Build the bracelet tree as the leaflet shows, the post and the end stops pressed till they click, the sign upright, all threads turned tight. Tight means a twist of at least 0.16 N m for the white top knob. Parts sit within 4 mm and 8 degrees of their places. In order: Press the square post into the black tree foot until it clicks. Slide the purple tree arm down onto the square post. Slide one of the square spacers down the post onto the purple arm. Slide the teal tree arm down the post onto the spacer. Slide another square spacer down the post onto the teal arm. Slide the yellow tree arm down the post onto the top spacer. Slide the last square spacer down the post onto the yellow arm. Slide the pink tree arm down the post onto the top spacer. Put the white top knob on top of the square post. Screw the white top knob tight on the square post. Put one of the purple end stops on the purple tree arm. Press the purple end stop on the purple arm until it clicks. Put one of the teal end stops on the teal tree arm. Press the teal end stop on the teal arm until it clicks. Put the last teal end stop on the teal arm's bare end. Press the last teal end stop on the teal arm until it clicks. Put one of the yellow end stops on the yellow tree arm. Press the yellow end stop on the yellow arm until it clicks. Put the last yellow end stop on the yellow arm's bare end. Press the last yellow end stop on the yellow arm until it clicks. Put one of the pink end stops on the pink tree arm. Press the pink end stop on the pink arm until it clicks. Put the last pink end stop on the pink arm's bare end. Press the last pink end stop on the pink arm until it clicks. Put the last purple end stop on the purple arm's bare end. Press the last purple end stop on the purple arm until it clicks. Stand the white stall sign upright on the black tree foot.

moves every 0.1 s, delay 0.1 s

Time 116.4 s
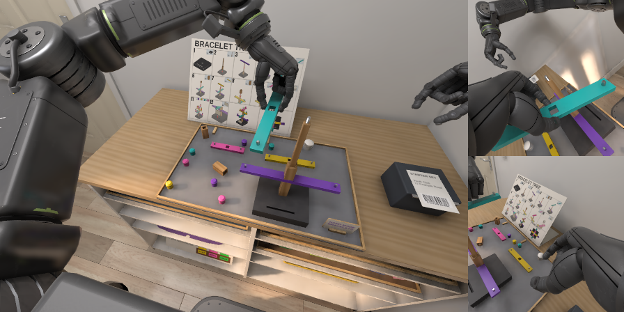C547 R586543321451587491482500598020t513516605i513562605m505536562r491534556l482533550e625525231 L522544328498597476407507537012t514478605i513445606m505463555r492465549l482466544e438522319

L534479476487489511500m500500501r500500501e537482497
L528487480489491509500
L518499486493494506500t500494499i500506498
L509507492496497503500t500495499
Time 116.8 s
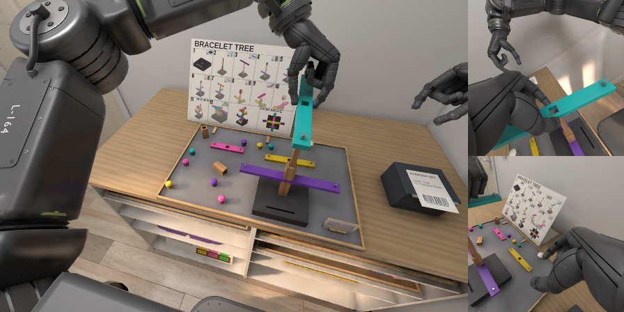C547 R586543321451587491482500598020t513516605i513562605m505536562r491534556l482533550e624525231 L532538322491593464404501527011t514478605i513445606m505463556r492465549l482465545e447517318

hold
L500505499
hold
L499500499
